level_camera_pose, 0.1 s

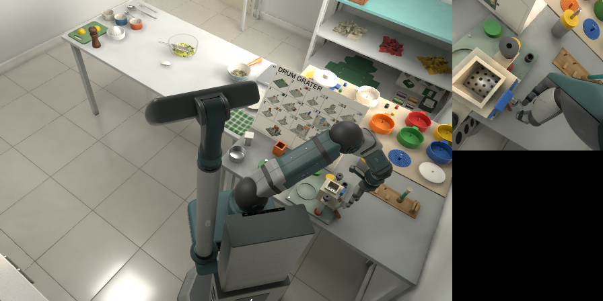R 614 1207 719, -41 79 -46, 51 62 60, 8, tips 15 28 125, 16 58 126, 7 44 74. Base. Camera 2150, 6 78 63, 100 -7 0
R654802430459579454551562560008t500500500i500500500m500500500 B500500500

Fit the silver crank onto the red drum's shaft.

R652802430459579454550562560005i501493500
